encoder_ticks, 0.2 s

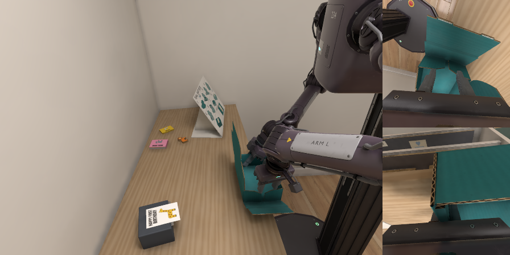R joints -6 20 -58 94 27 -46 23, 359 -20 841, 53 14 -84, -25 97 0, 10. L joints 18 71 -66 124 -42 -33 54, 270 200 925, 12 -21 -97, 89 47 0, 44. Torso joints 921. Base. Camera 324 746 1494, 30 -81 -50, -95 -29 -11
1974,2280,1384,3114,2361,1526,2308,10,2248,2852,1295,3454,1567,1667,2663,44,921,0,0,2048

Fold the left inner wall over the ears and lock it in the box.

1976,2275,1381,3087,2362,1553,2315,9,2202,2921,1295,3477,1688,1688,2683,44,920,0,0,2048
